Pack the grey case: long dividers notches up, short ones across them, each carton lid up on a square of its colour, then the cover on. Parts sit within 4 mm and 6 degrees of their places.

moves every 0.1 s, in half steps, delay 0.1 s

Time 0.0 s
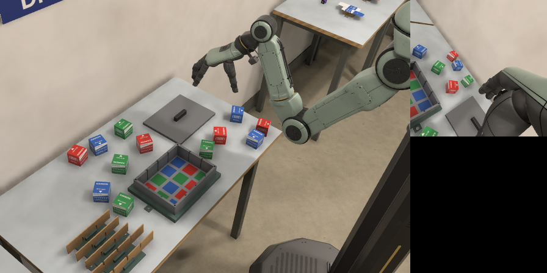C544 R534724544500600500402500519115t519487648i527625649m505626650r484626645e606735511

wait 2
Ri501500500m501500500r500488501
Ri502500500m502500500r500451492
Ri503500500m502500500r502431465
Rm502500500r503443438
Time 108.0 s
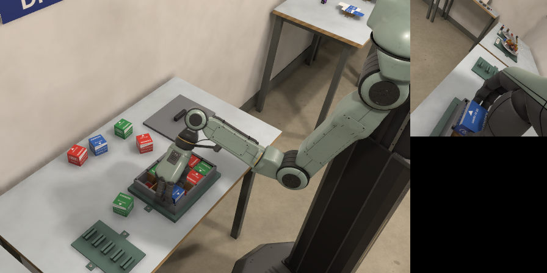C544 R505781471500600500442500419051t519518649i531588650m509588650r487551568e597744469

R472476496500496500500t500493500i500511500m499512500r500499506
R444480491500492500500t500496500i500506500m499507500r500499507
R417488488500488500500t500499500m500502500r500499506
R402496485500482500500t500501500r500498505
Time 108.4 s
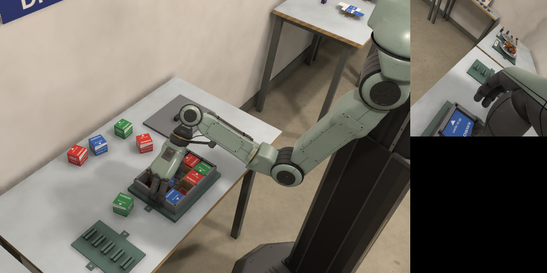C544 R499777470500600500444500417069t519512649i531599650m508600650r487550574e590741471

R405500485500482500500r500499503
R415500485500484500500
R425504488501486502500
R436512490500488503500
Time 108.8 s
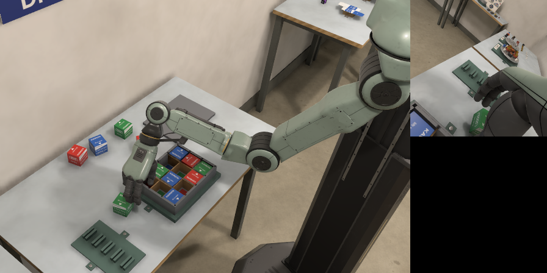C544 R478777467501600500455500411068t519512649i531599650m509600650r487548579e569729474

R443518492500490503500
R458522493501494502500
R476522498501496502500
R492516499
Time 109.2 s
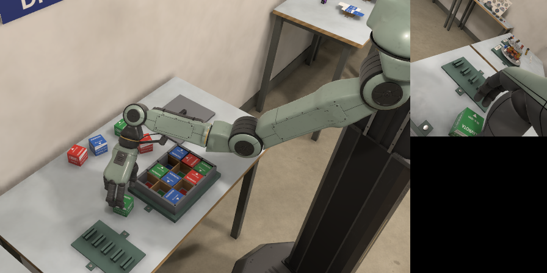C544 R465781465501600500463501407068t519513649i531599650m509600650r487548579e554716475

R497506500
hold
hold
R501510502t500501500i500499500m500499500
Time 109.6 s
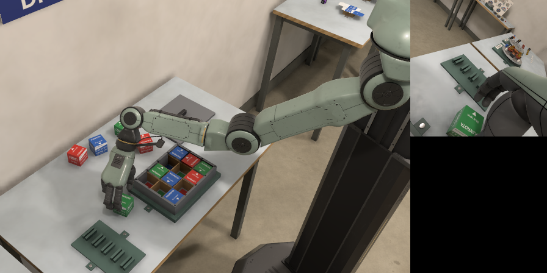C544 R465782465501600500463500407068t519513649i531599650m509600650r487548579e554716475

R501520502t500505500i500495500m500496500
R500526500m500495500
R500528500t500505500i500495500m500495500
R500524500t500504500i500495500m500495500
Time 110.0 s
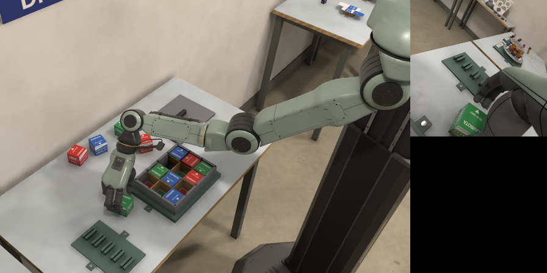C544 R465787465501600500463500407060t519517649i531595650m508596650r487548579e553714475

R500516500t500504500i500495500m500495500
R500506500t500504500i500495500m500495500
Rt500504500i500495500m500495500
Rt500504500i500495500m500495500
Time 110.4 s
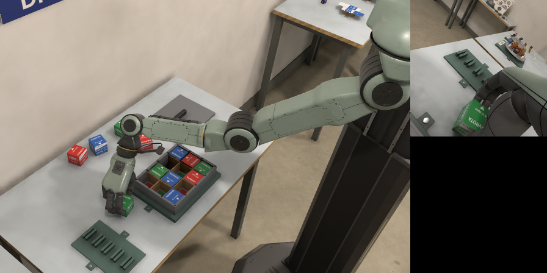C544 R465790465500600500463500407049t519521649i531589650m508589650r487548579e552714476

Rt500499500i499500500m500499500
R500498500t500504499i499499499m500499499
R500486500t501509499i499497499m500498499r500500497
R503470500500502500500t501512498i500495499m499496499r500500496
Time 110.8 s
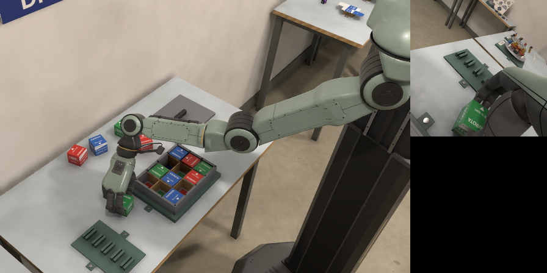C544 R465789465501600500463500407047t519522649i530588650m508588650r487548579e553714475

R507446503499504498500t501510499
R516428508498508497500t500510499i500494500m500495499r500500497
R530426518496512495500r500500497
R549438526497516492500i499494499r500500497
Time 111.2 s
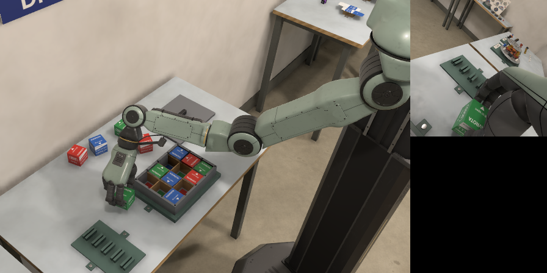C544 R467777466501600499459500409045t519523649i531587650m508588650r487548574e559720476

R564458537496518491500r500501497
R577478545495518489500
R580494546495518489500t501510498i500495499r500501497
R574502540494516492500
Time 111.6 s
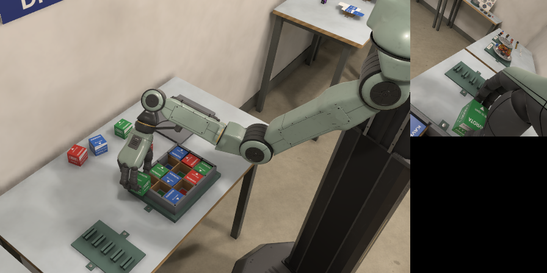C544 R480769473506600496448500414045t519523649i530587650m508587650r487549571e568728477

R557506530496510495500r500501497
R537510520
R517508510500500497500
R505504504r500501499
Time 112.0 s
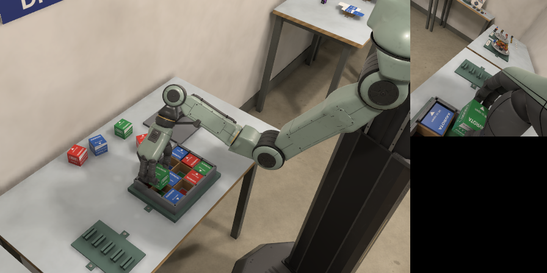C544 R493770480509599493442499419045t519523648i531587650m509587650r487550568e578734479

R501500502500500497500
hold
hold
R502508499
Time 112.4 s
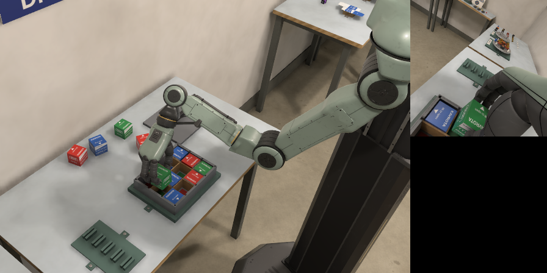C544 R493770480510599493442500419045t519523648i531587650m509587650r487551567e578734479

R502520499500502503500
R503522500
R501520502500502503500
R499518498
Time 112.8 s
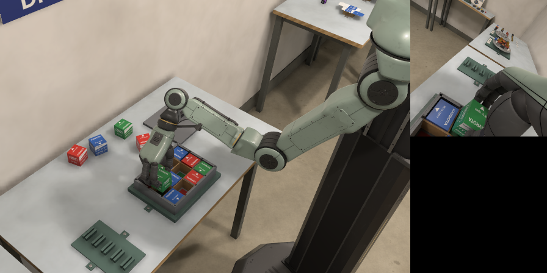C544 R494774480509599493441499419045t519523648i531587650m509587650r487551567e580735478

R495518494
R494514495
R494510499
R498506501501500502500
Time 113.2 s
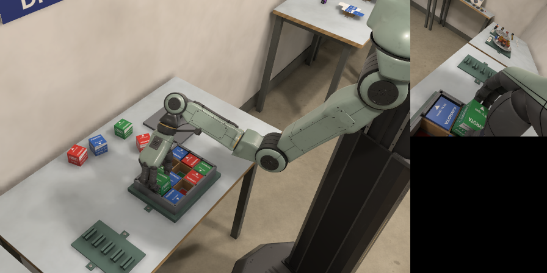C544 R493778480509599492440499420045t519523648i531587650m509587650r487551567e580735478

R503508500504500505500
R506510498506500508500
R511512495509500513500
R509508496508500511500
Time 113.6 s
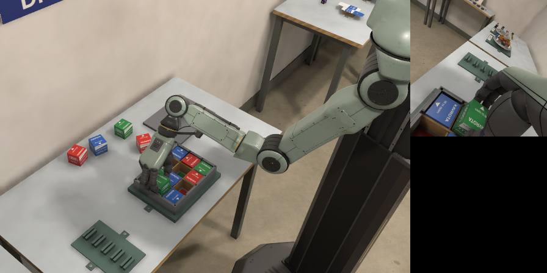C544 R493780480504600496440499420045t519523648i531587650m509587650r487551567e584738476

hold
hold
hold
R499502498501500502500t501507499i500497499m499497499
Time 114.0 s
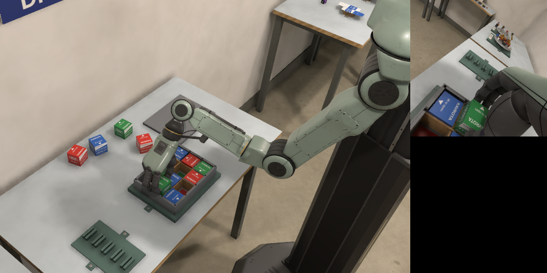C544 R494781479500600499441499420045t519523648i531587650m509587650r487551567e586739475

R500502497t500502500i500499500m500499500
R503502498501500502500t500499500i500501500m500501500
hold
R502502499501500502500t500499500i500501500m500501500
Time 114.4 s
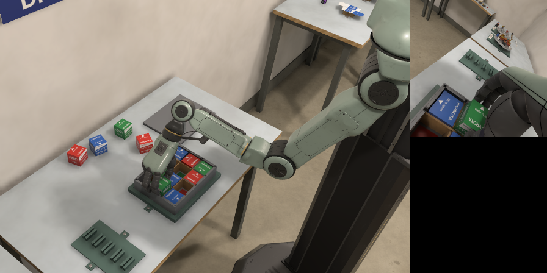C544 R494781479499600499441499420048t519522649i531588650m508588650r487551567e586739475

R500500500i500501500m500501500
R500490500t500497500i500504500m500504500
R500478503t500493500i500510500m500508500r500498505
R492474526500502500500t500492500i500510500m500509500r500498506
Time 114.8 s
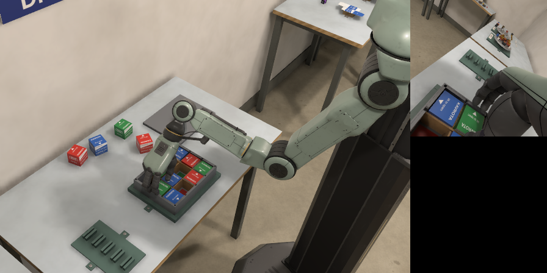C544 R494780479498600500441499420053t519519649i531591650m508592650r487551567e587739475

R482480553501506502500r500499506
R472486574504516502500t501498500r500499507
R469492590505524504500r500499506
R468494595505526504500
